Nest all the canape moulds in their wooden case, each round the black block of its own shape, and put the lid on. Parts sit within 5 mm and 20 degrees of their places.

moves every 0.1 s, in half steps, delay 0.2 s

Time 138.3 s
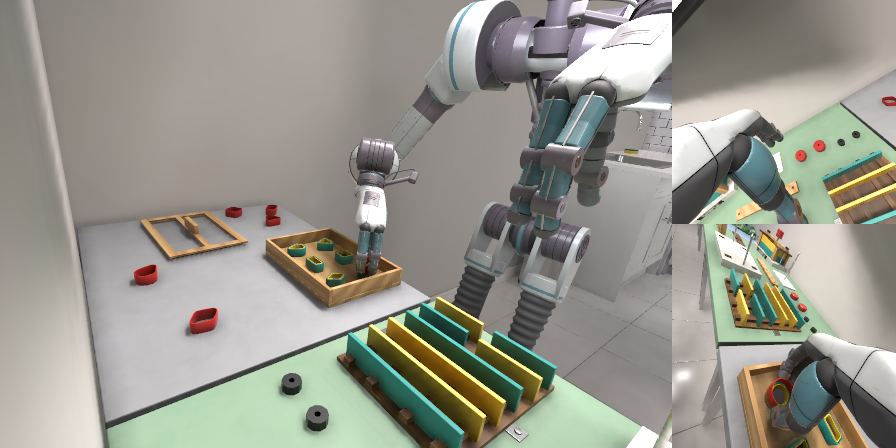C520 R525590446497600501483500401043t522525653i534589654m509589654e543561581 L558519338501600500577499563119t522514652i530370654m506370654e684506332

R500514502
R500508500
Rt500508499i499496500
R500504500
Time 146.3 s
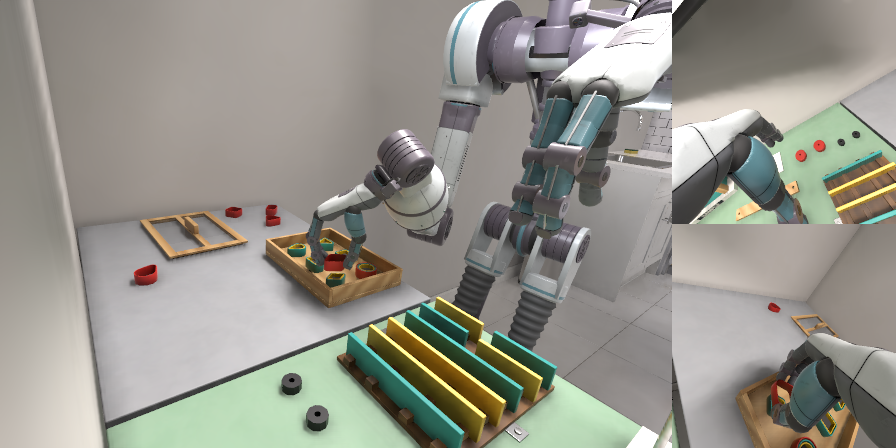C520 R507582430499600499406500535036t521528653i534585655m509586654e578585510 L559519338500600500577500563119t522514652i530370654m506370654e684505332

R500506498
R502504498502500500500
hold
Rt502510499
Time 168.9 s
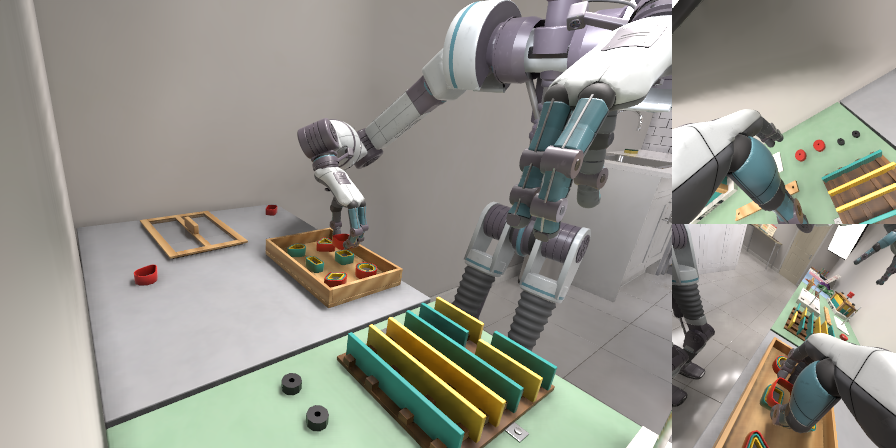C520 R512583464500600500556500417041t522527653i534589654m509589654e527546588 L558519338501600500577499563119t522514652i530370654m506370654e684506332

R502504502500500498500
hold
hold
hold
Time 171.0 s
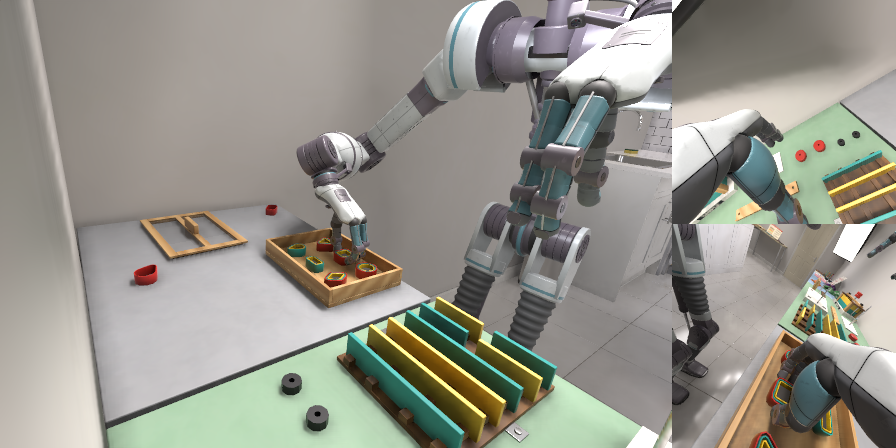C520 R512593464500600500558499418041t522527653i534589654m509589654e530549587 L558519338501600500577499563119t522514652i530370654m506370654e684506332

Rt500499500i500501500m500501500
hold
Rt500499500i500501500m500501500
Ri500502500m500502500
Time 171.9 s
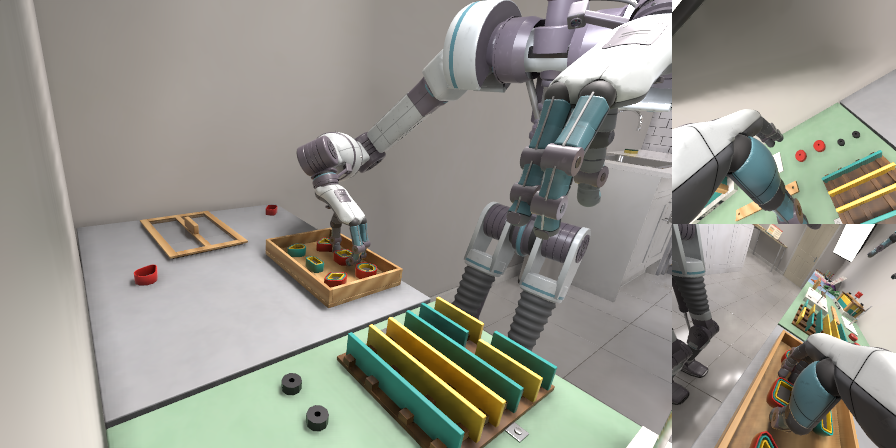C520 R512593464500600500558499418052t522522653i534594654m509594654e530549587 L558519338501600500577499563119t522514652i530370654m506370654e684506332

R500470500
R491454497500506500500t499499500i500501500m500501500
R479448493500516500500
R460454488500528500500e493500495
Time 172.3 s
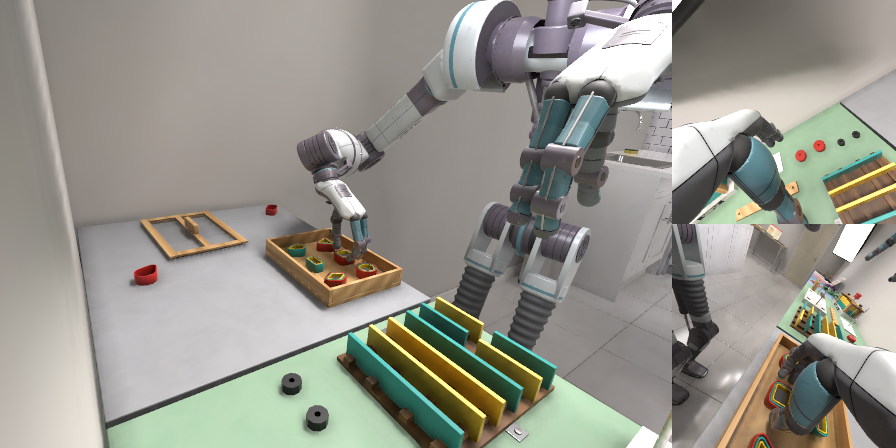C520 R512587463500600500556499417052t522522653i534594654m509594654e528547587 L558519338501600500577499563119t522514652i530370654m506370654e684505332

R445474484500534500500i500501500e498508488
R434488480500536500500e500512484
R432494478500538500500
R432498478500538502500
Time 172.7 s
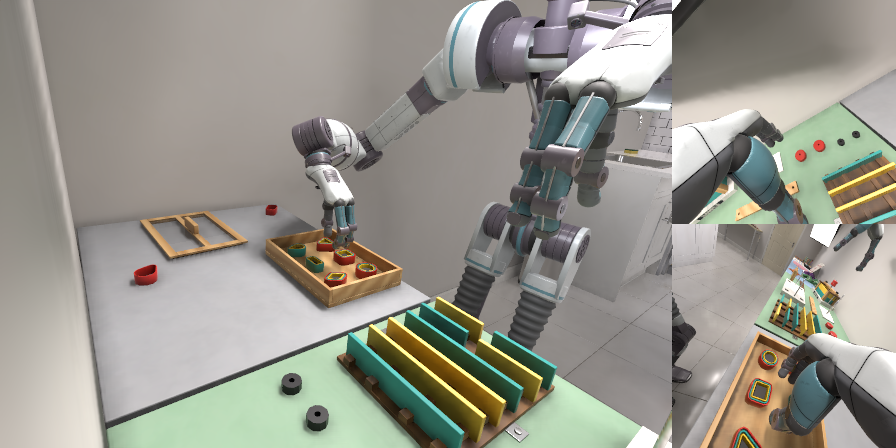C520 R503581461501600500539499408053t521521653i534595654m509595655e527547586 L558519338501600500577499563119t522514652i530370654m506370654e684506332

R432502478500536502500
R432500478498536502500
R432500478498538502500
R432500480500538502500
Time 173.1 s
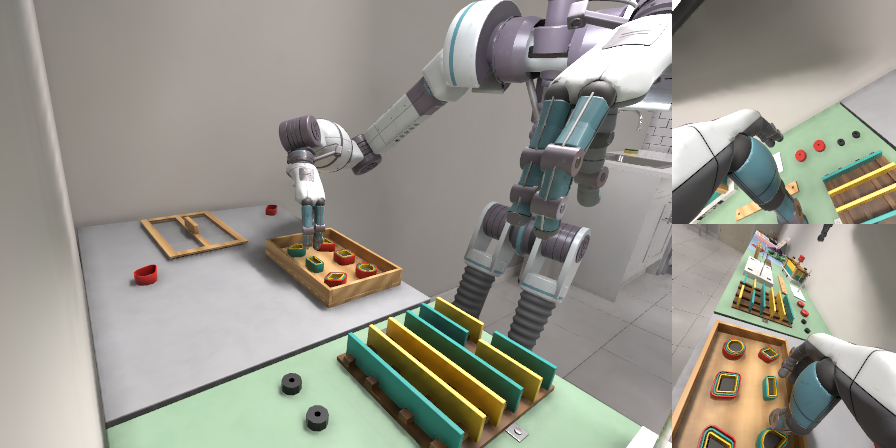C520 R486580455501600500509500400054t521521653i534595654m509595655e526551580 L558519338501600500577499563119t522514652i530370654m506370654e684505332

R432500478500536502500e498522462
R432500478500536502500
R432502478500538502500
R430500478500538502500
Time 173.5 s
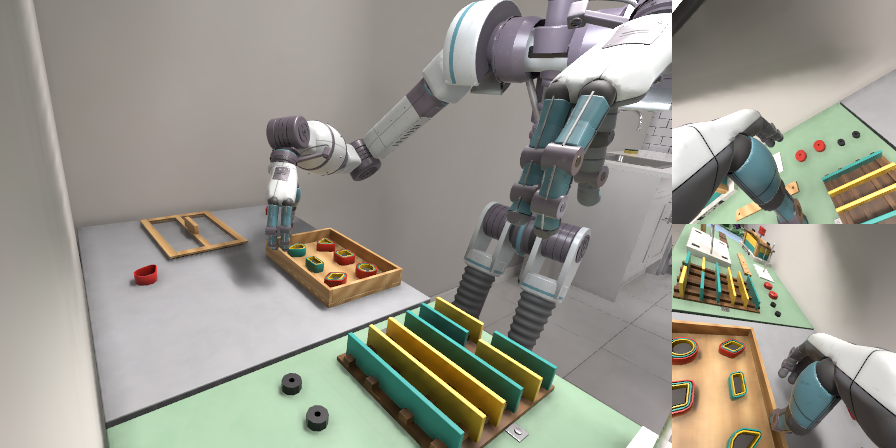C520 R472580450501600500482500402054t521521653i534595654m509595655e525555572 L558519338501600500577499563119t522514652i530370654m506370654e684505332

R432500478498538502500
R432500478499538504500
R434500478501536504500
R432500478500536502500
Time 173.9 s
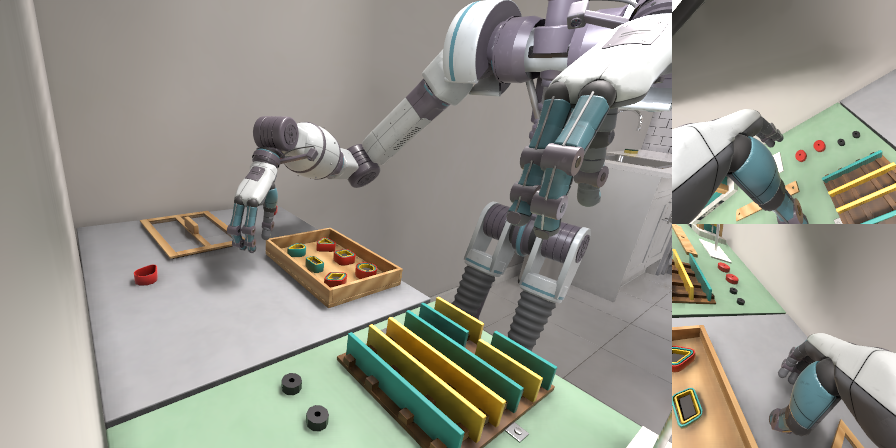C520 R459580446501600499458500409054t521521653i534595654m509595655e524557565 L558519338501600500577499563119t522514652i530370654m506370654e684505332

R432500478500538502500
R432502478500538502500
R432500478503536504500
R432500478501536504500
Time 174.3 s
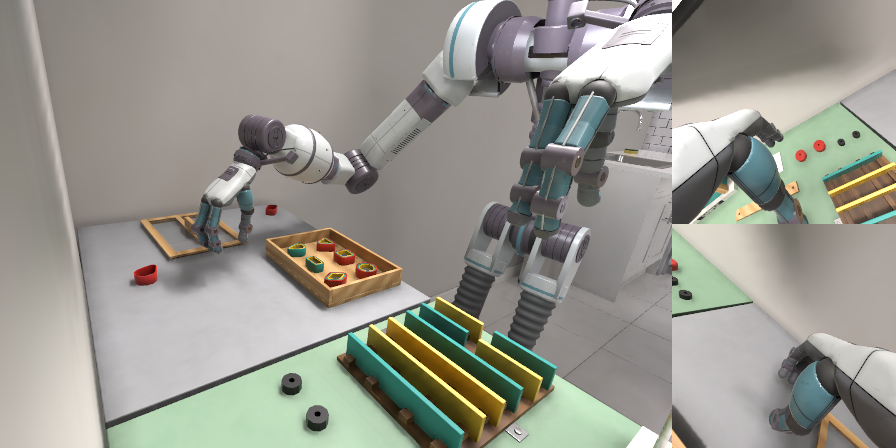C520 R443580441501600499432500426054t521521653i534595654m509595655e521560550 L558519338501600500577499563119t522514652i530370654m506370654e684505332

R432500478500538502500
R432500478500538502500
R432498476503538504500
R432502478503538504500
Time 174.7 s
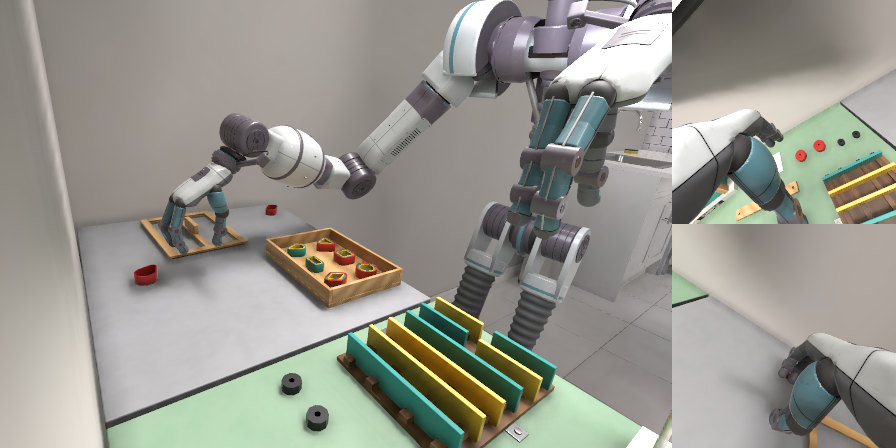C520 R430580437501600499417500445054t521521653i534595654m509595655e518560540 L558519338501600500577499563119t522514652i530370654m506370654e684505332

R432504478500536502500
R434510478500536502500
R434516478503538504500
R449528482503532504500
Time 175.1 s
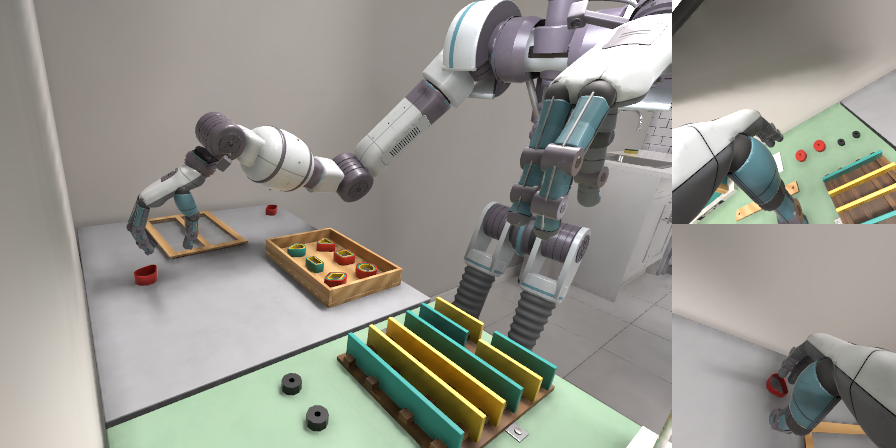C520 R415581432501600499405500469054t521521653i534595654m509595655e514559525 L558519338501600500577499563119t522514652i530370654m506370654e684505332

R470536488500522502500
R490534498500512502500
R498518500
hold
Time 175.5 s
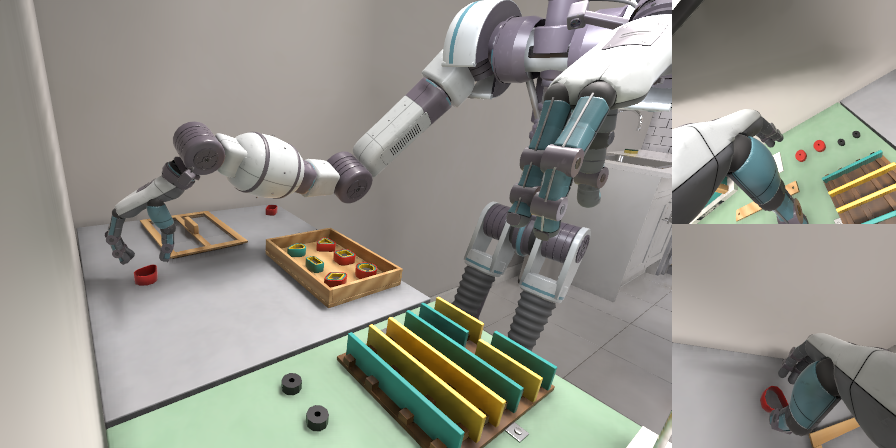C520 R406587429501600499401501490054t521521653i534595654m509595655e512556512 L558519338501600500577499563119t522514652i530370654m506370654e684505332

hold
R500502500
hold
hold
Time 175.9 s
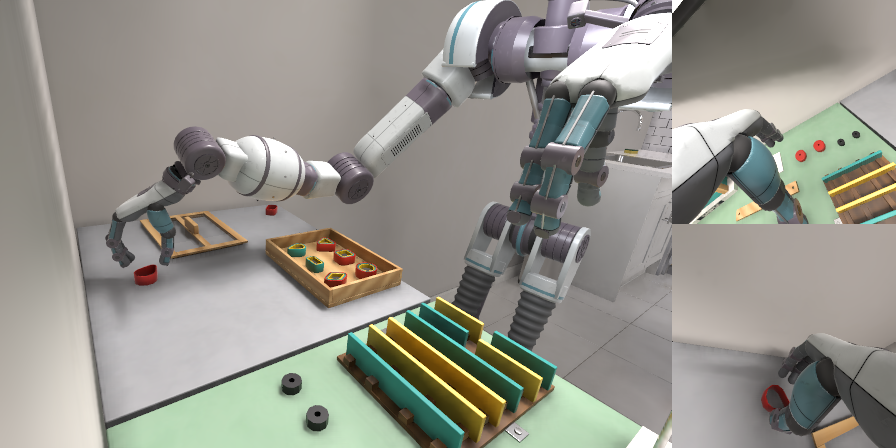C520 R406588429500600500400500490054t521521653i534595654m509595655e513556512 L558519338501600500577499563119t522514652i530370654m506370654e684505332

Re491496509
Re478484528
Re466472542
Re462466544
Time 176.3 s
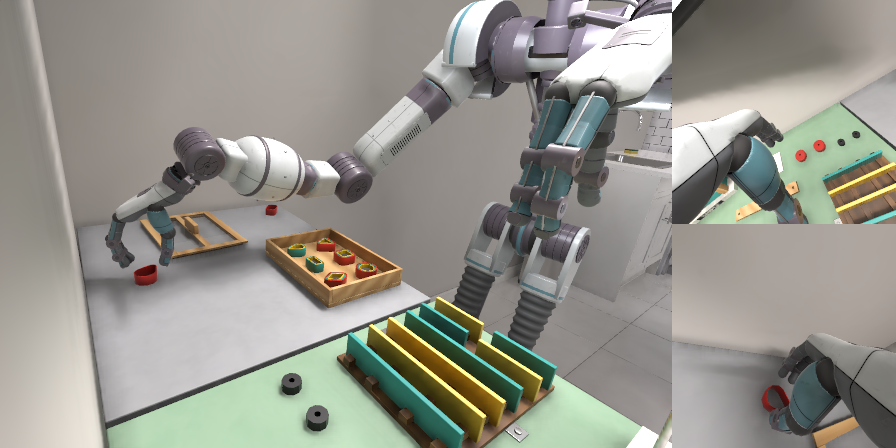C520 R406588429500600500400500490054t521521653i534595654m509595655e511555514 L558519338501600500577499563119t522514652i530370654m506370654e684506332

Re462464542
Re463462538
Re465460536
R500500500e474468526
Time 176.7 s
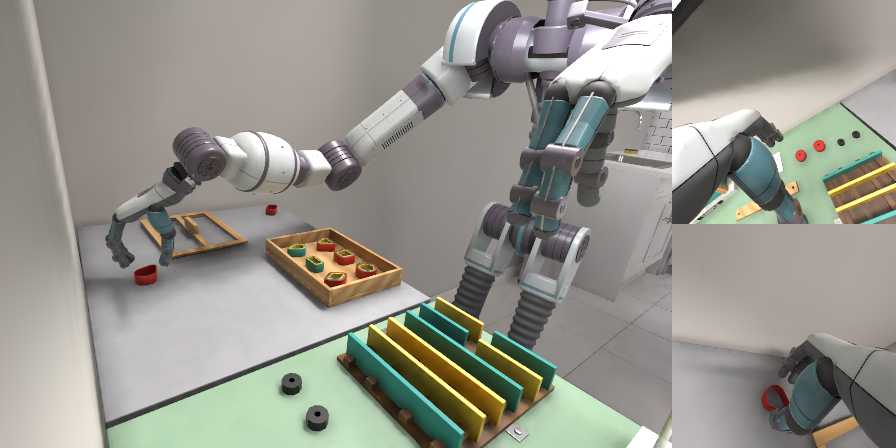C520 R406588429499600500400499490054t521521653i534595654m509595655e503547523 L558519338501600500577499563119t522514652i530370654m506370654e684505332

Re488486512
hold
hold
R500514498
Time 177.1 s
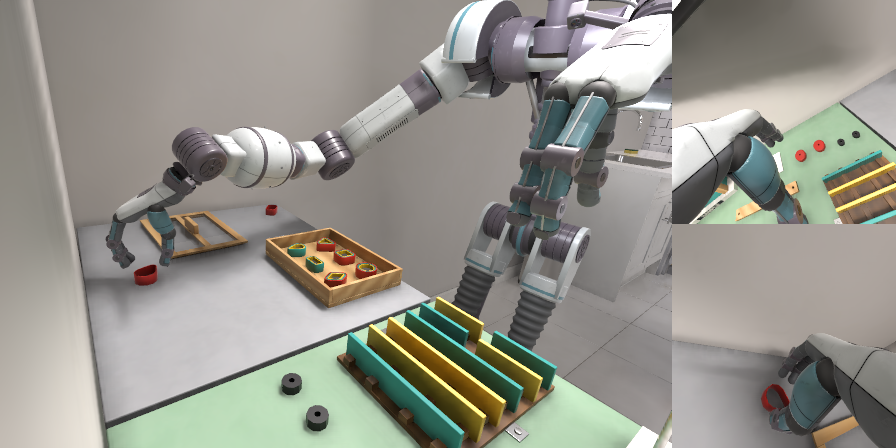C520 R406588429499600500400499490054t521521653i534595654m509595655e499543526 L558519338501600500577499563119t522514652i530370654m506370654e684505332

R500528498t500502500i500499500m500498500
R502536498t500505500i500495500m500495500
R500530498500500500500t500505500i500492500
R500522500t500505500i500495500m500495500
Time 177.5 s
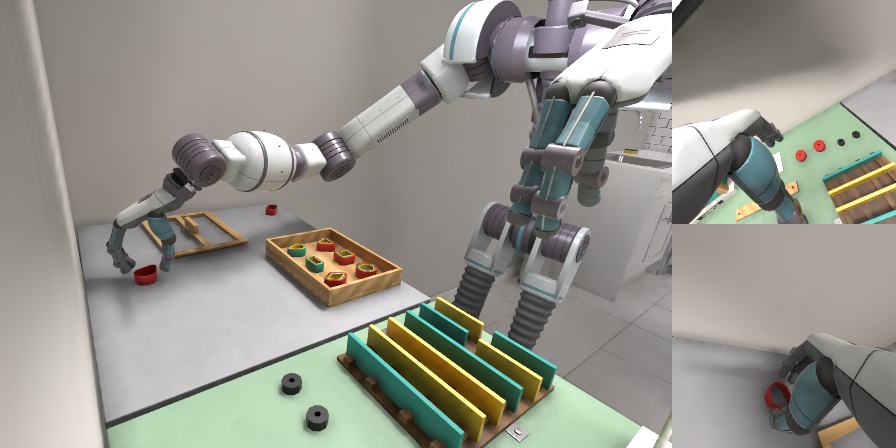C520 R406593429500600500400500490050t521523653i534594654m509593655e500545526 L558519338501600500577499563119t522514652i530370654m506370654e684506332

R500512502t500504500i500496500m500495500
R500504500t500504500i500497500m500495500
Rt500501500i500499500m500499500
Rt500504499i499499500m500499499
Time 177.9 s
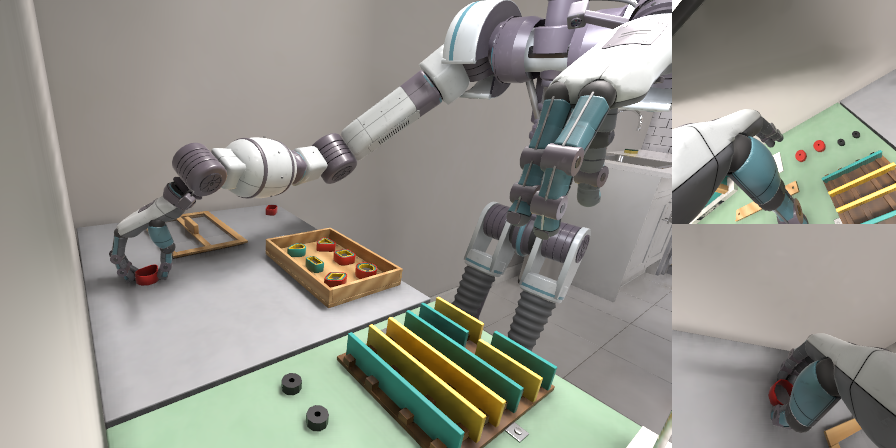C520 R406596429500600500400500490039t521527654i534587654m509587655e501546525 L558519338501600500577499563119t522514652i530370654m506370654e684505332

Rt501508498i499498499m499497498
Rt501509498i499497499
Ri500496499m500496499
R500496500t500506499i500496500
R500476500t500507499
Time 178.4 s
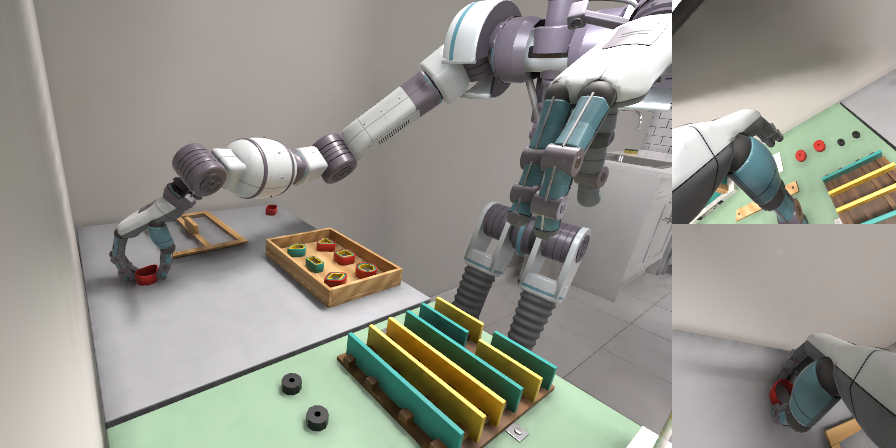C520 R406596429500600500400500490038t522529653i533587654m509588654e501546525 L558519338501600500577499563119t522514652i530370654m506370654e684505332

R500452502500496500500t500508499i500496500m500495499
R507444505500482500500t500505499i500497499m500496499
R513450508500468500500e485478547
R524460514500462498500t500506499
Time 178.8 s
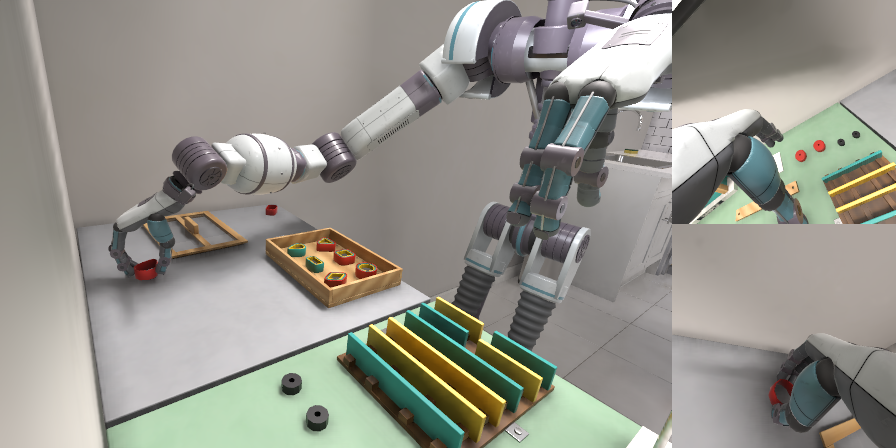C520 R406590429500600500401500488037t521529653i534586655m509587654e500544528 L558519338501600500577499563119t522514652i530370654m506370654e684505332

R533466519500460498500t500507499
R544478522500460498500t500508499i499497500
R548486525500462498500t500509499m499496499
R548492525500462498500i499496499m499495499
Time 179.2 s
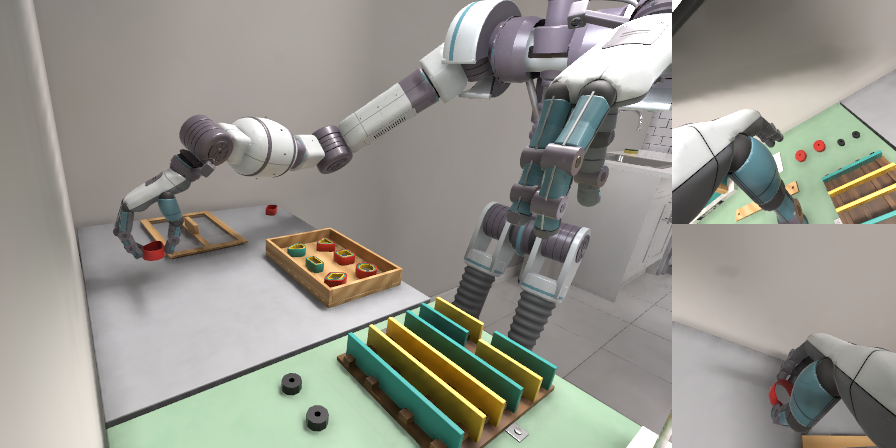C520 R412581432499600500408499461038t521529653i534586654m509587654e498540541 L558519338501600500577499563119t522514652i530370654m506370654e684505332

R548498525500460498500
R548500525500460498500
R549500527499460496500
R549502527499460496500
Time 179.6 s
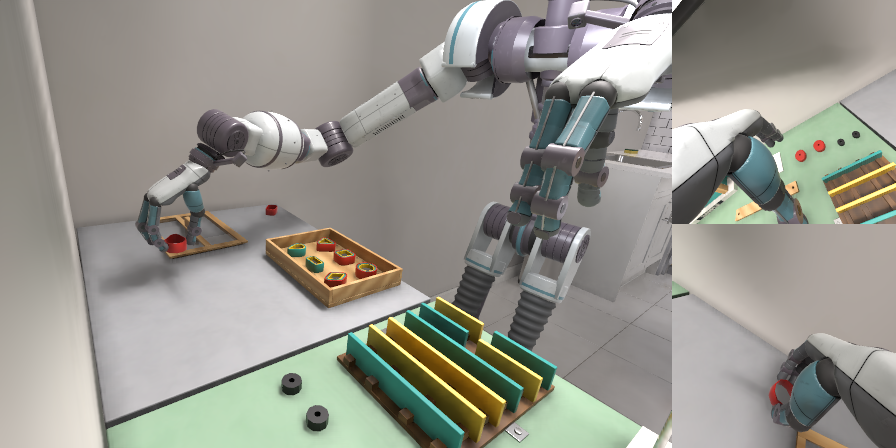C520 R422580437499600500423499436037t521529653i533586654m509587654e499537555 L558519338500600500577499563119t522514652i530370654m506370654e684505332

R549502527500462498500
R548502525500462498500
R550500525498460498500
R548502525499460496500
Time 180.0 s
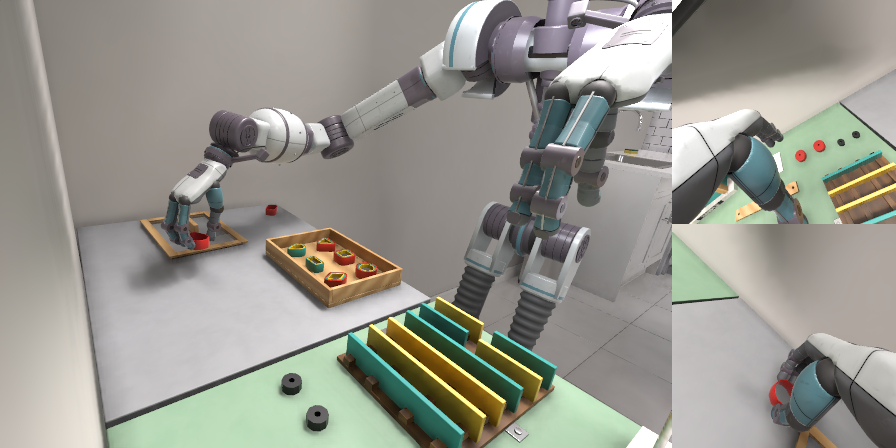C520 R432580443499600501444500417037t521529653i533586654m509587654e501533566 L558519338500600500577499563119t522514652i530370654m506370654e684505332

R549502527499460496500
R549502527500462498500
R551502527500462498500
R548502525500460498500
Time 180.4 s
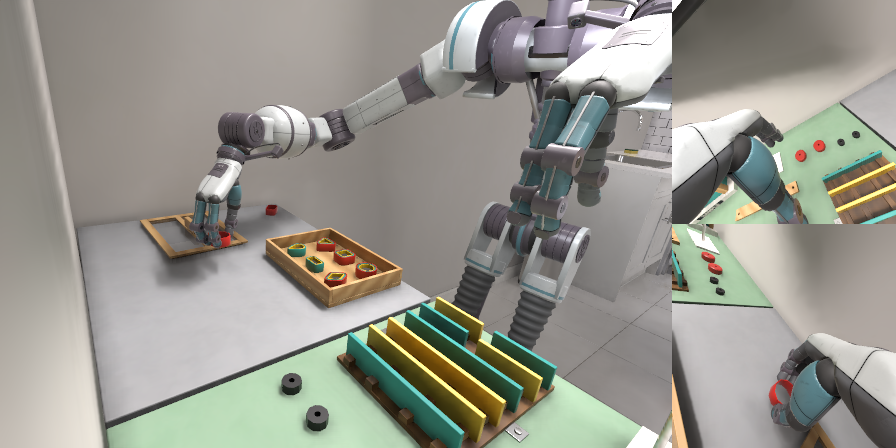C520 R441579448500600500467500406037t521529653i533586654m509587654e501529573 L558519338501600500577499563119t522514652i530370654m506370654e684505332

R548500525500460498500
R548502525499460496500
R548502525501460496500
R547502527502462498500
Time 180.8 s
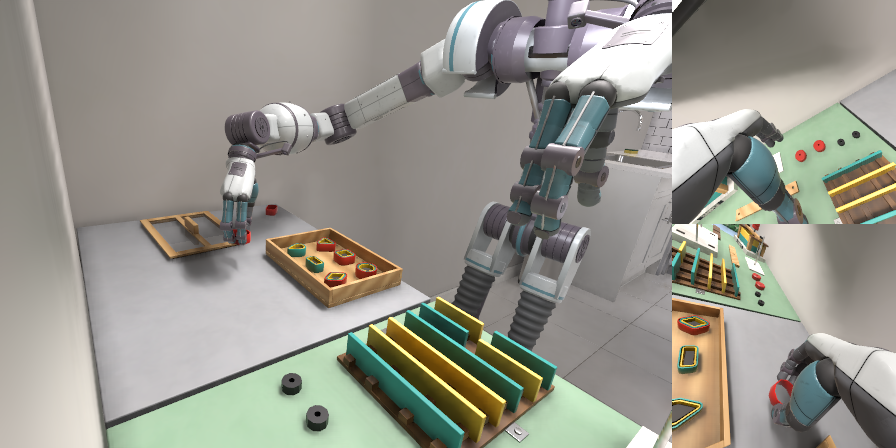C520 R453579454499600499498499400037t521529653i533586654m509587654e503524580 L558519338501600500577499563119t522514652i530370654m506370654e684505332

R549502527500462498500
R550502525500460498500
R548502525500460498500
R548502525502462498500
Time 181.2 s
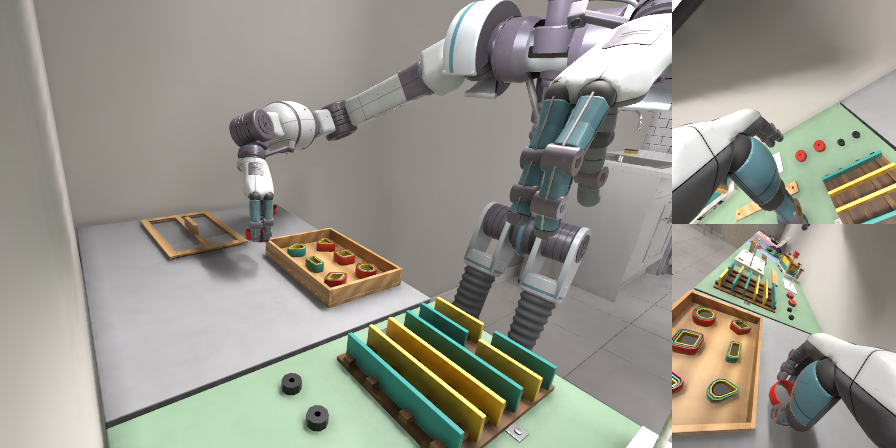C520 R463579459500600499527499404037t521529653i533586654m509587654e503522584 L558519338501600500577499563119t522514652i530370654m506370654e684505332

R548502525502462498500
R548504525500460498500
R546508525500460498500
R542514524502464498500
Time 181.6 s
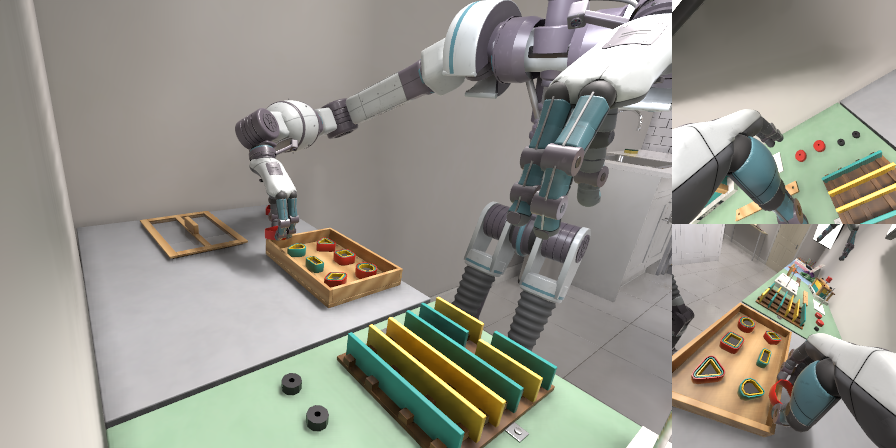C520 R473580465500600499553500415037t521529653i533586654m509587654e504521586 L558519338501600500577499563119t522514652i530370654m506370654e684505332

R535516519502470498500
R520516511502480500500
R507512503t500508498i500497500m500496499
Rt500506498i500498500m500497499
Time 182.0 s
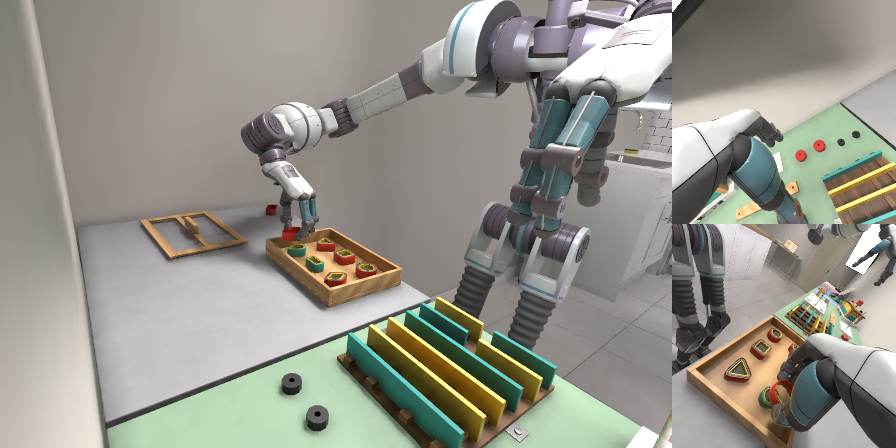C520 R481582469500600499571499429037t521529653i533586654m509587654e504521586 L558519338501600500577499563119t522514652i530370654m506370654e684505332

R500502500
Rt499506499
hold
hold
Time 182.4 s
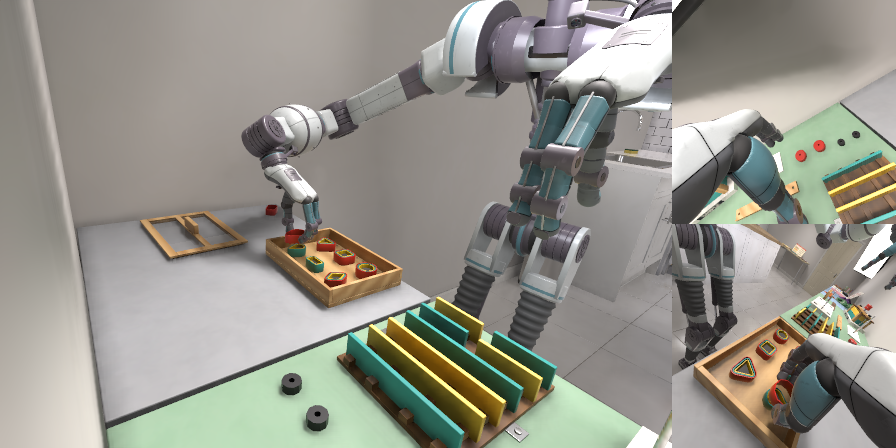C520 R482583470500600500573500432038t521529653i534586654m509587654e504522585 L558519338501600500577499563119t522514652i530370654m506370654e684505332

R504514499e500498502
R506524499500502498500
R504522499
R502516500
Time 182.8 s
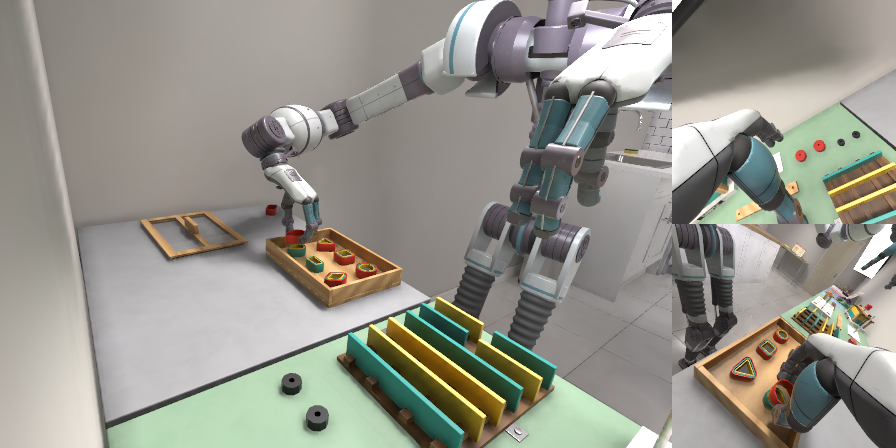C520 R482584470500600500573500432038t520529653i534586654m509587654e504522585 L558519338501600500577499563119t522514652i530370654m506370654e684505332

R500516500
R500520498
R502520498
R502518498t501506499
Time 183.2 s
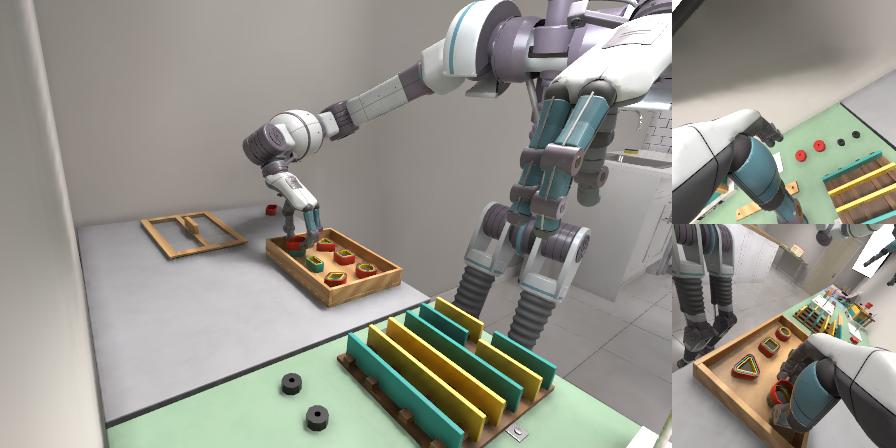C520 R483589469501600500573499431038t520529653i534586654m509587654e505523585 L558519338501600500577499563119t522514652i530370654m506370654e684505332

R500512498
R500508498
hold
R500502500
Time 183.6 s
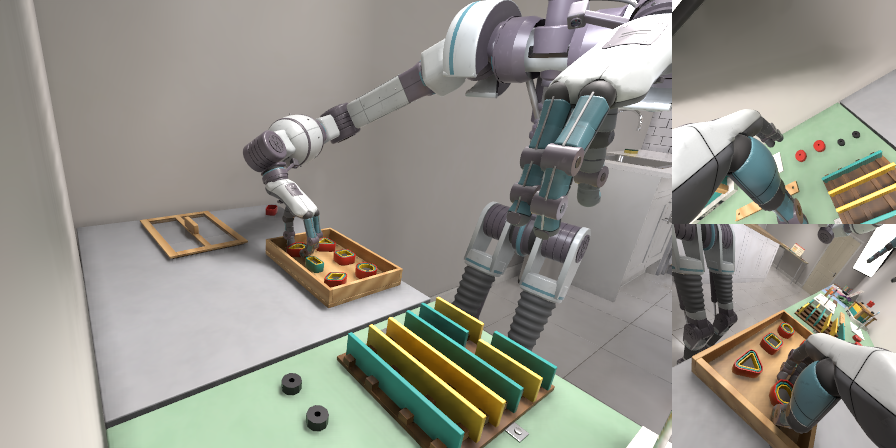C520 R483593469501600500573499431038t520528653i534586654m509587654e505525584 L558519338501600500577499563119t522514652i530370654m506370654e684505332

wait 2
Rt501503500i500499500m500498500
Rt500501500i500499500m500500501
Rt500499500i500501500m500501500
Ri500501500
Rt500499500i500502500m500501499
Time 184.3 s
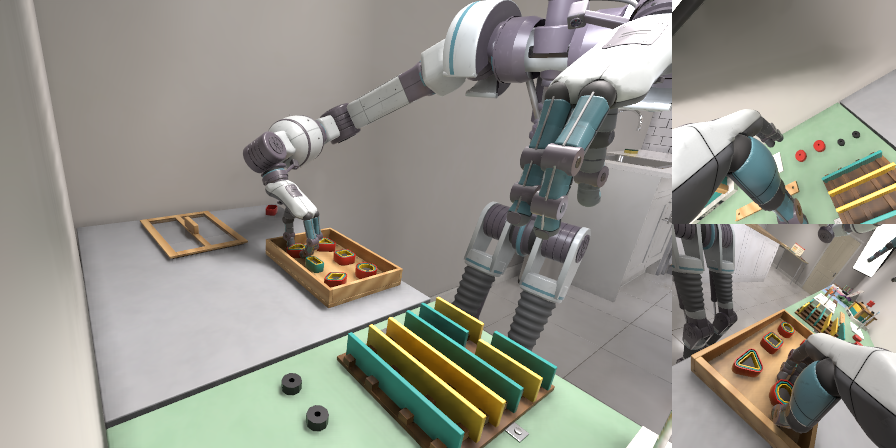C520 R483593469501600500573499431039t521528653i534586655m509588655e506525584 L558519338501600500577499563119t522514652i530370654m506370654e684505332

Rt500499500i500502500m500502500
Rt500496500i500503500m500504500
Rm500503500
Rt500495500i500502500
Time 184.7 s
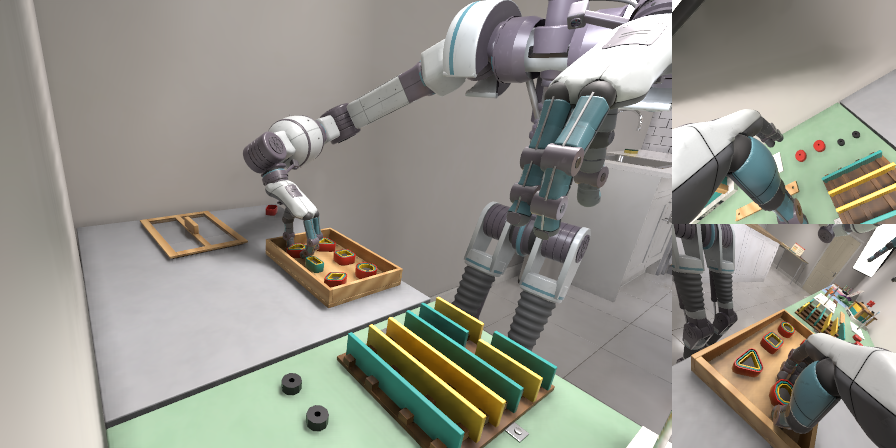C520 R483593469501600500573499431042t521527653i534589655m509590654e506525584 L558519338501600500577499563119t522514652i530370654m506370654e684505332

hold
R500490502
R500470502t500496500
R498452500t500499500i500501500
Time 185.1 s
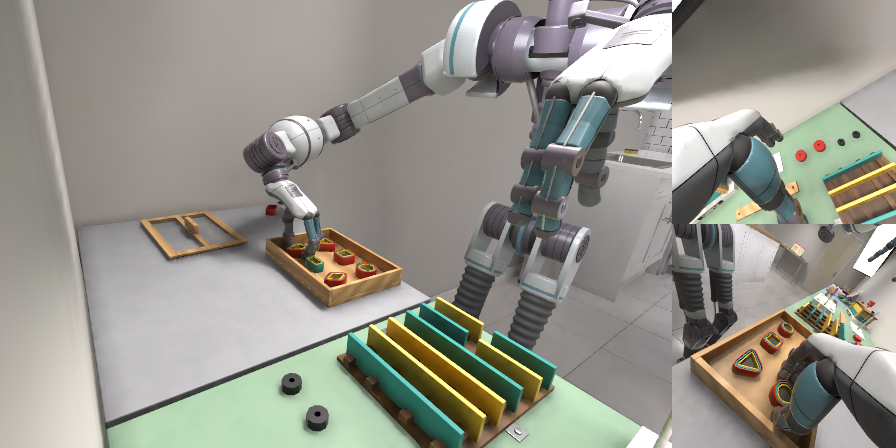C520 R483593469501600500573499431047t520524653i534591655m509592654e505525584 L558519338501600500577499563119t522514652i530370654m506370654e684505332

R500444500t501501500
R500452500t501502500
R502466500
R500482500
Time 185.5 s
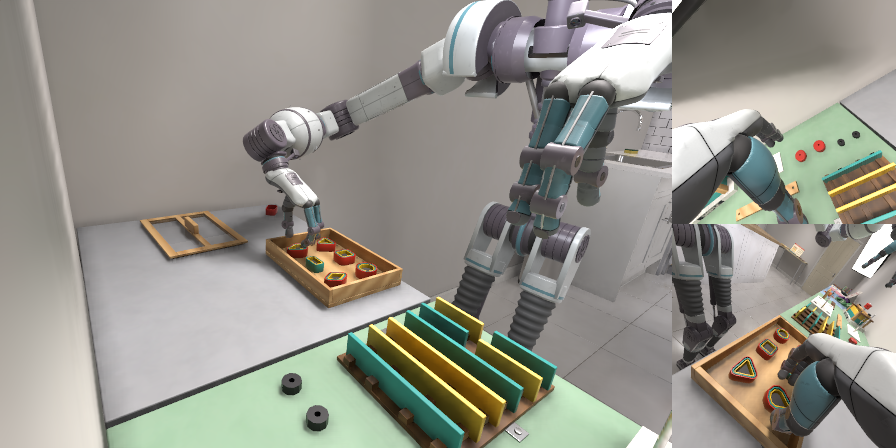C520 R483583469501600500572499431049t521522653i534592655m509592654e504521586 L558519338501600500577499563119t522514652i530370654m506370654e684505332

hold
hold
hold
hold
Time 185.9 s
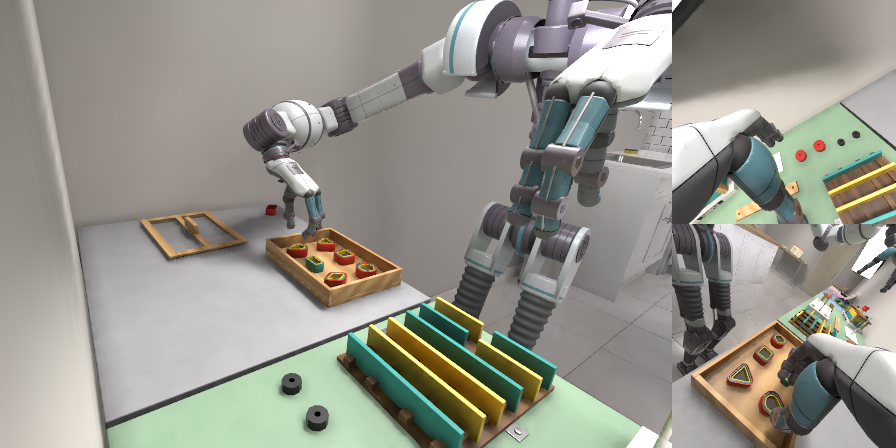C520 R483579469501600500573499431048t521523653i534592655m509592654e503520586 L558519338501600500577499563119t522514652i530370654m506370654e684505332

Re504510499
Re515532494
Re524550488
R500498498e530558483
R500500500500500502500e531562479
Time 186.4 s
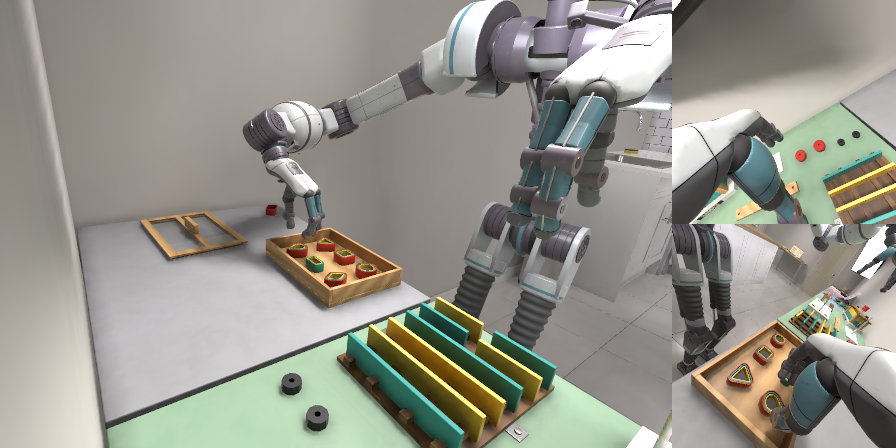C520 R483579469501600500573499431048t521523653i534592655m509592654e506526585 L558519338501600500577499563119t522514652i530370654m506370654e684505332

Re533562477
Re534562471
Re535562466
R500500498e536562460
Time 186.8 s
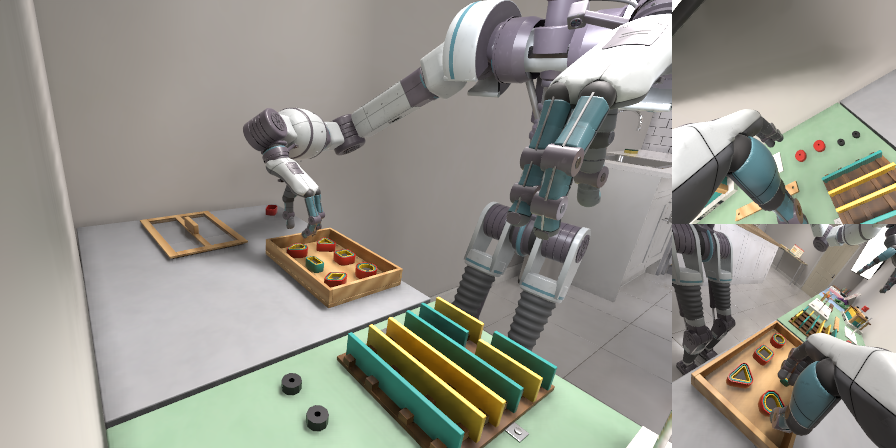C520 R483579469501600499573499431048t521523653i534592655m509592654e512536582 L558519338501600500577499563119t522514652i530370654m506370654e684506332

R500502498e536562456
Re534556456
hold
Re506512489
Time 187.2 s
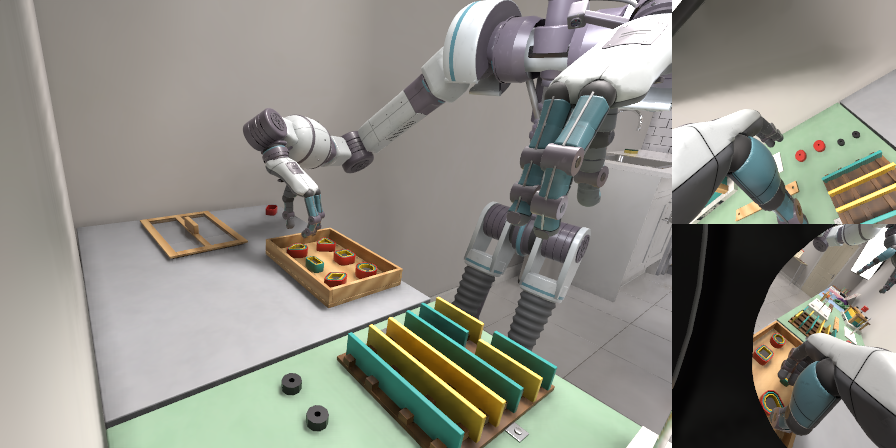C520 R483579469501600499573499431048t521523653i534592655m509592654e520549574 L558519338500600500577499563119t522514652i530370654m506370654e684505332

hold
hold
R496498513500516500500t500497500i500503500m500503500
R492498526500532500500t500494500i500507500m500507500
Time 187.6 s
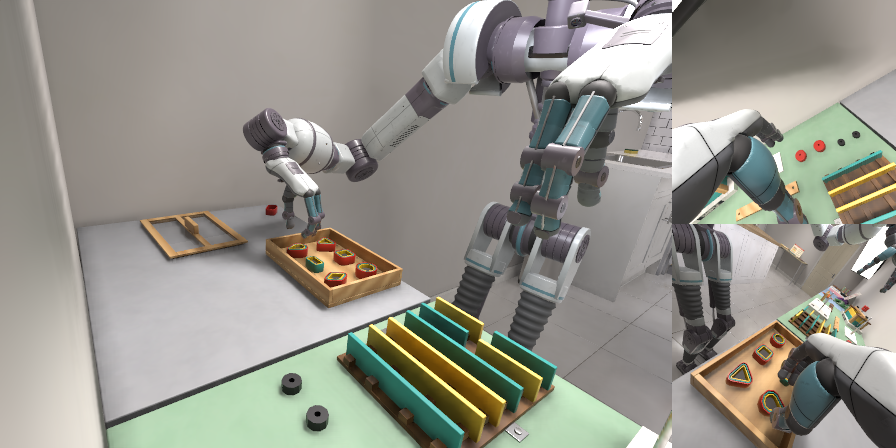C520 R483579469501600500573499431048t521523653i534592655m509592654e523554570 L558519338501600500577499563119t522514652i530370654m506370654e684505332

R491500532500538500500t500492500i500508500m500508500
R491500532500540500500i500506500
R490500530500540500500
R488500530500540500500e547510531
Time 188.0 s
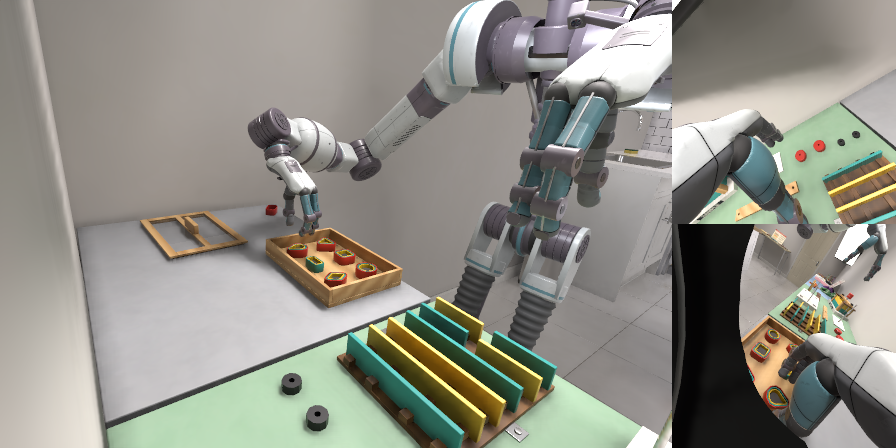C520 R481579474501600500556499417061t521517653i534599655m509599654e529554579 L558519338500600500577499563119t522514652i530370654m506370654e684505332

R488500530498538502500e549512527
R490500530500538502500e547512527
R490502530500538500500
R490500530500538500500
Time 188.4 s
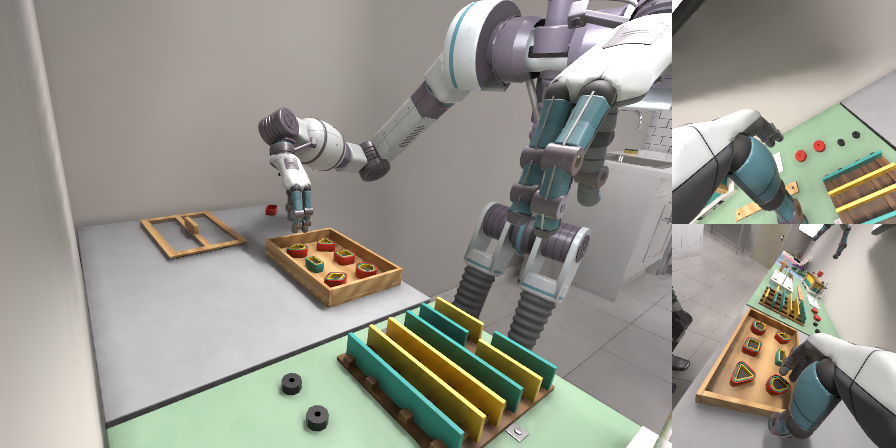C520 R479579481500600499529499404065t521515653i534600655m509601654e539556585 L558519338500600500577499563119t522514652i530370654m506370654e684506332

R488500528500538502500
R490500530500540502500
R490500530500540500500
R490500530500538500500e549518503
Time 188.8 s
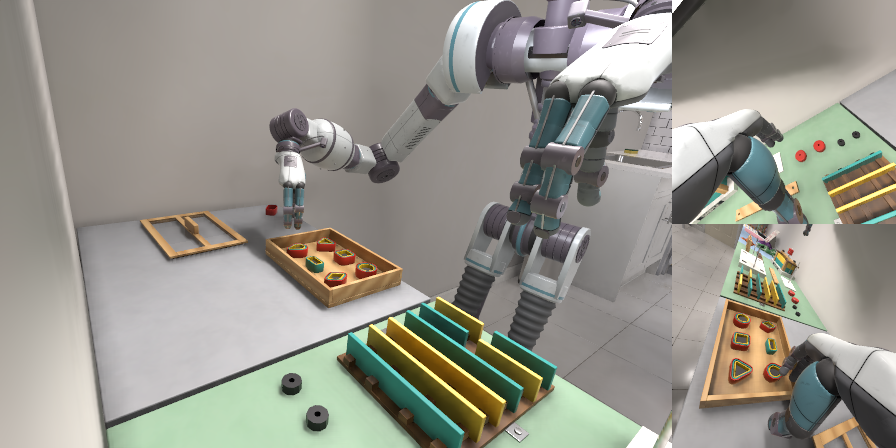C520 R476579487500600499500499400065t521515653i534600655m509601654e549558589 L558519338500600500577499563119t522514652i530370654m506370654e684506332

R488500530500538502500
R490500528500538502500
R490502530502538500500
R490500530500538500500
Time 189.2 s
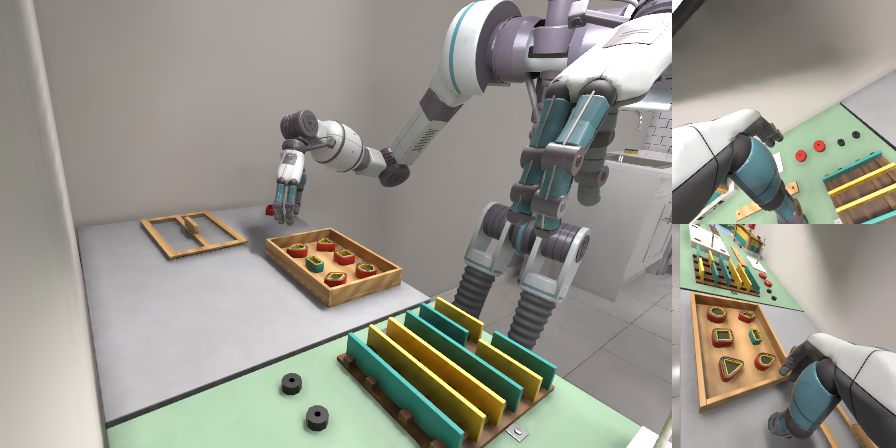C520 R474579493500600499471499404065t521515653i534600655m509601654e559562590 L558519338500600500577499563119t522514652i530370654m506370654e684505332

R490500530500540502500
R490500530502540502500e540522484
R490498528502538502500
R488500528500538500500
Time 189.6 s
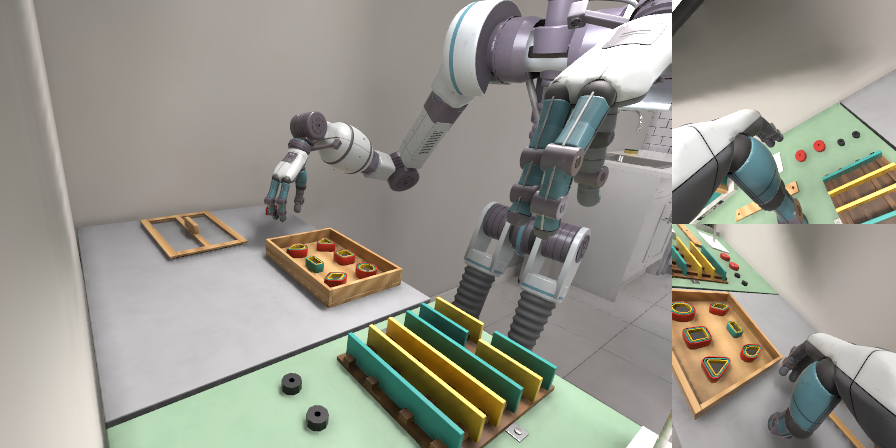C520 R472579500500600499445499417065t521515653i534600655m509601654e567566588 L558519338501600500577499563119t522514652i530370654m506370654e684505332

R488500530500538500500
R490502530502538500500
R490500530502540502500
R488500528500540502500
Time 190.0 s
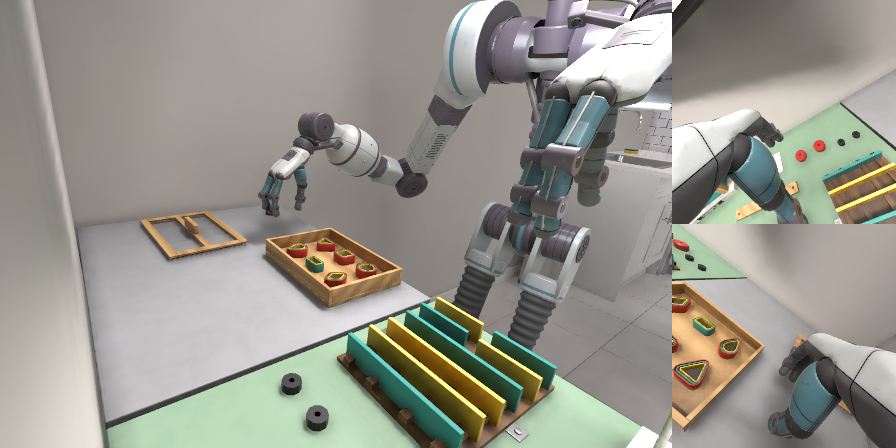C520 R469579506500600499423499436065t521515653i534600655m509601654e574570584 L558519338501600500577499563119t522514652i530370654m506370654e684506332

R490500528500538502500e523522462
R490500528502538500500
R490500530502538500500
R488500530502540500500
